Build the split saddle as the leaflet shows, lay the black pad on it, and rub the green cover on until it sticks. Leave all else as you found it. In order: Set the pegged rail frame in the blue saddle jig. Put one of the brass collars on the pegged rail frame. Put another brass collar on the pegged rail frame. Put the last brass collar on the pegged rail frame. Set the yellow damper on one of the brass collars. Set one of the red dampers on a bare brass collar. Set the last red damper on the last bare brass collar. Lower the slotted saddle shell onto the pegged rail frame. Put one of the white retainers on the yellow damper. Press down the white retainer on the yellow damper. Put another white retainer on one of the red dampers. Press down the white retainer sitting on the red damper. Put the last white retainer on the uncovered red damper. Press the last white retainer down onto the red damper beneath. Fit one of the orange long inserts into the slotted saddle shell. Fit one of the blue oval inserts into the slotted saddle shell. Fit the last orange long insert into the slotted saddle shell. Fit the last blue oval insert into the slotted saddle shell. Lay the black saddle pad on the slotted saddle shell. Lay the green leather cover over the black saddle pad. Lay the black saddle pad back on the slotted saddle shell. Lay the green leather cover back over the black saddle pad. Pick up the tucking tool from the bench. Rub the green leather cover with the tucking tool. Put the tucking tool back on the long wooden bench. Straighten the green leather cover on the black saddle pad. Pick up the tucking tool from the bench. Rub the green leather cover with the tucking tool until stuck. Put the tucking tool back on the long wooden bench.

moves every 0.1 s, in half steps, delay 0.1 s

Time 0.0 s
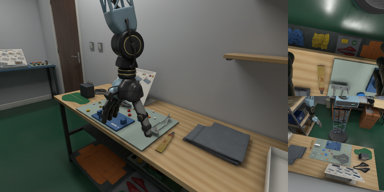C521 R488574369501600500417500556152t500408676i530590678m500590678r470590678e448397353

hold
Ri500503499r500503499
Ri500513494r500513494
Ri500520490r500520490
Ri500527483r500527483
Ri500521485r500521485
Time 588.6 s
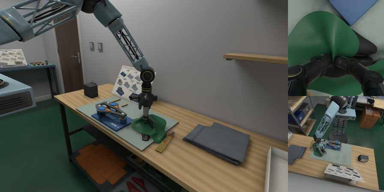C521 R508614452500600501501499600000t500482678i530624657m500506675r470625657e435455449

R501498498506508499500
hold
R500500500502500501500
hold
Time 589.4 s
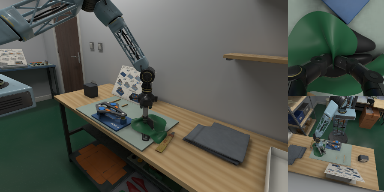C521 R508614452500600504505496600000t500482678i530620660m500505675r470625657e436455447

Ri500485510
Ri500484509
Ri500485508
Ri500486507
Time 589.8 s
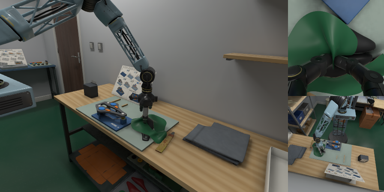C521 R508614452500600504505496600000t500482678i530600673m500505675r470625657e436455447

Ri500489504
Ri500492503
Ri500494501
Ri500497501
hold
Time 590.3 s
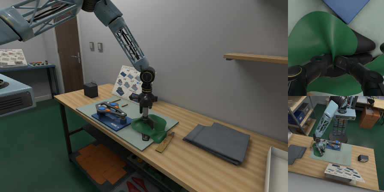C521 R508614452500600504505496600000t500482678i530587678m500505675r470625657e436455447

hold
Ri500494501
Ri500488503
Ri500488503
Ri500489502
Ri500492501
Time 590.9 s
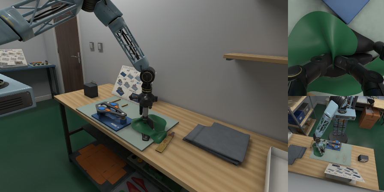C521 R508614452500600504505496600000t500482678i530574681m500505675r470625657e436455447

Ri500493500
Ri500494500
Ri500494499
Ri500494499
Ri500494499
Ri500494499
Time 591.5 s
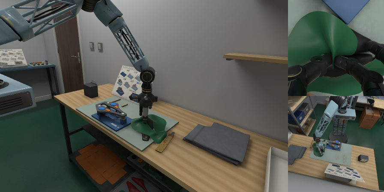C521 R508614452500600504505496600000t500482678i530561680m500505675r470625657e436455447

Ri500494499
Ri500493499
Ri500491499
hold
hold
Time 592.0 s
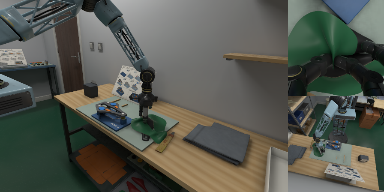C521 R508614452500600504505496600000t500482678i530552679m500505675r470625657e436455447

hold
hold
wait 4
R499500502490500501500
R499500502481500500500
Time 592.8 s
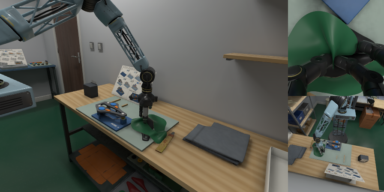C521 R508614451500600502505498600000t500482678i530549679m500505675r470625657e435456449

R498502506477500499500
R501500506476500501500
R502500504477500502500
R500500504481500500500
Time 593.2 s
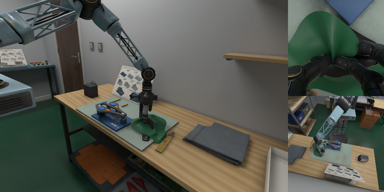C521 R508614452499599485505515599000t500482678i530549678m500505674r470625657e427464461

R499500502488500500500
hold
Ri500499500
R499502497498500499500
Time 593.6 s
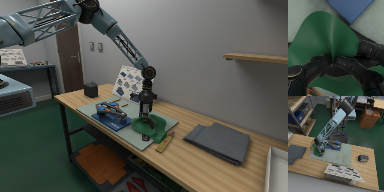C521 R508614452498598481505519598000t500482678i530549678m500505674r470625657e425466464

hold
hold
hold
R500504500496500500500
R500506500491500499500
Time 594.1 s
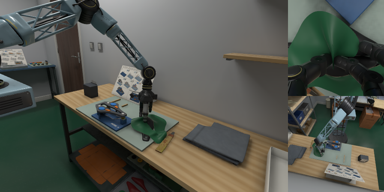C521 R508614452499598480505520598000t500482678i530550678m500505674r470625657e424467464

R500508500488500500500
R500508500488500500500
hold
Rm500489494
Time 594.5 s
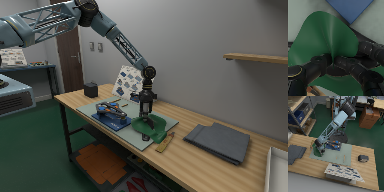C521 R508614453498597475505525597000t500482678i530548677m500505674r470625657e423470467

R500510496496500500500
hold
hold
R499508494i500503501
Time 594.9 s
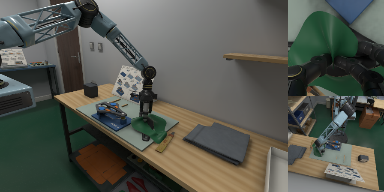C521 R508614453498597475505526597000t500482678i530549677m500505674r470625657e423470467

Ri500509501
Ri500508501
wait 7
R499508490
R500506486
R499506487
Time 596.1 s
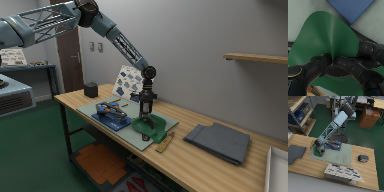C521 R508614452498597474505526597000t500482678i530553677m500505674r470625657e423470467

hold
hold
Ri500504501
Ri500509501
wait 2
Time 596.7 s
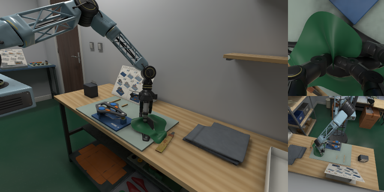C521 R508613451498597475505525597000t500482678i530557678m500505674r470625657e423469466

hold
Ri500508500
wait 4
R498508492
R500506486e495510508
R499506487i500506501
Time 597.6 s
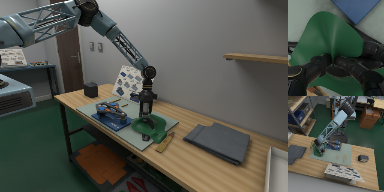C521 R508613450498597475505525597000t500482678i530560677m500505674r470625657e423469466

hold
hold
Ri500508500
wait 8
R499506490
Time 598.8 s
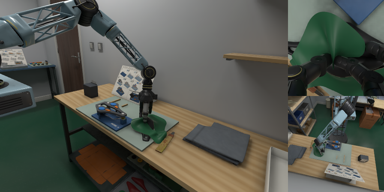C521 R508613449498597475505525597000t500482678i530563677m500506674r470625657e423469466

R498504485
R500504486
R499506490i500505501
Ri500505501m500488493
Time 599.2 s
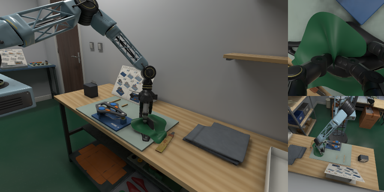C521 R508613448498597475505525597000t500483678i530567677m500506675r470625657e423468466

Ri500505501
Ri500506500
Ri500507500m500487493
hold
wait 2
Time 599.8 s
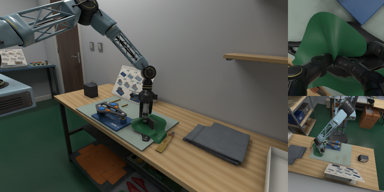C521 R508612447498597475505525597000t500483678i530569678m500506674r470625657e423468465

Ri500506500
Ri500506500m500488493
hold
hold
Ri500506500m500488493
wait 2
R499510494i500507500
R498510489m500488493
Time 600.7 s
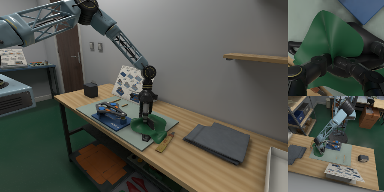C521 R508612447498597475505525597000t500482678i530571678m500505673r470625657e424467465

R499510490i500507500
Ri500506500
Ri500506500
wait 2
R498506499498500499500
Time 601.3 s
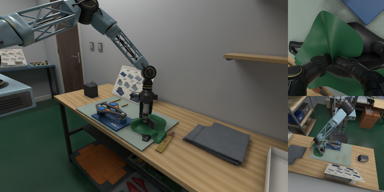C521 R508612446498597475504525597000t500482678i530575679m500505673r470625657e424467464

R499500497504500498500
R498492496511502498500
R499484497518502497500
R500482496518500497500
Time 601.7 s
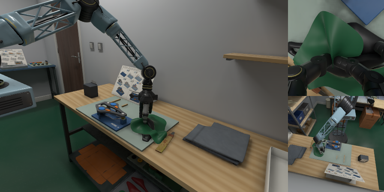C521 R508611445499598482505518598000t500482678i530579679m500505673r470625657e427460459

R500484496515500498500
R498490499512500500500
hold
hold
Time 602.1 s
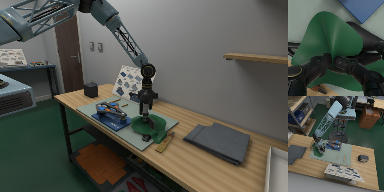C521 R508608445500600492505508600000t500482678i530580678m500505673r470625657e429454452

hold
hold
hold
hold
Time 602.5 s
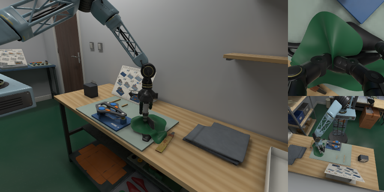C521 R508608445499600492505508600000t500482678i530580678m500505673r470625657e430454452

hold
R502500501503506499500
R503502499503514499500e502504501
R504502500506520499500m500488493
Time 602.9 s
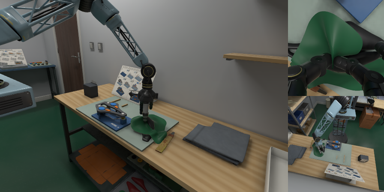C521 R508608445499600493510507599000t500482678i530580678m500505673r470625657e430454452

R502502504507524500500
R503500502507522500500
R503502502506520499500
R503504502504520498500
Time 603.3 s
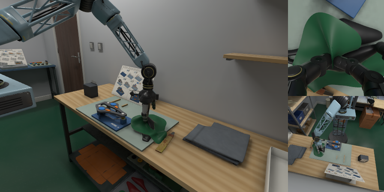C521 R509609446499600498526502597000t500482678i530580678m500505673r470625657e431454451

R503504502504520498500e501504503
R503504502506518499500
R502504504506518499500
R503504502504518498500
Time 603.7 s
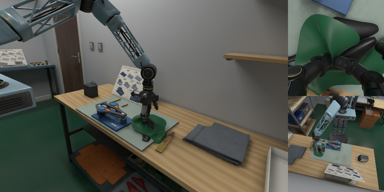C521 R509610446500600502540498592000t500482678i530580678m500504673r470625657e432454450

R503504502504520498500
R502508501504520498500
R502510501504522498500m500488493
R501510503504518498500
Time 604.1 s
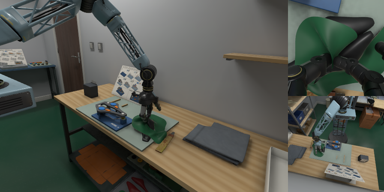C521 R510611447502600504553495584000t500482678i530580678m500504673r470625657e432455450

R501506503501512498500e497508508
R502504501501506498500
hold
hold
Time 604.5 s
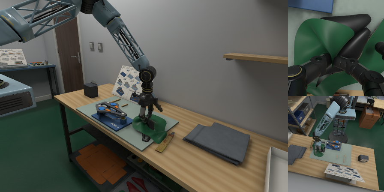C521 R510613447504600505558494581000t500482678i530580678m500504672r470625657e432456451

hold
Ri500499500
Ri500487502
Ri500483503
R498500499500502500500i500483503
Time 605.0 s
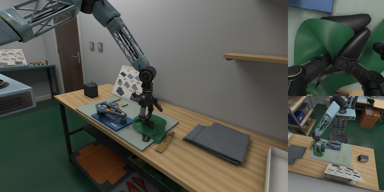C521 R510612447504600505558494581000t500482678i530570680m500504672r470625657e432456451

Ri500483502
Ri500483501
Ri500487500
Ri500491499
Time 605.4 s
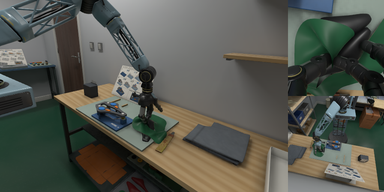C521 R510613447504600505559494581000t500482678i530550682m500504672r470625657e432456451

Ri500493498
Ri500494498
Ri500494498
Ri500495498
